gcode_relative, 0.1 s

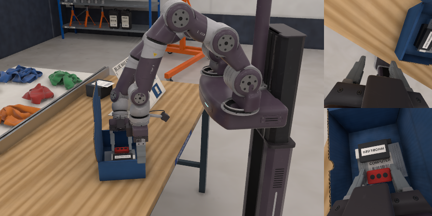R 483 -24 46, 0 56 -83, 100 0 0, 61. L 410 223 160, 0 0 -100, 1 -100 0, 62. Base. Camera 440 1313 821, -9 -91 -41, -100 10 -1

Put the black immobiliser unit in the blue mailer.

T1 G91 G1 X0.0 Y0.0 Z0.0 A0.0 B0.0 C0.0 S51.0
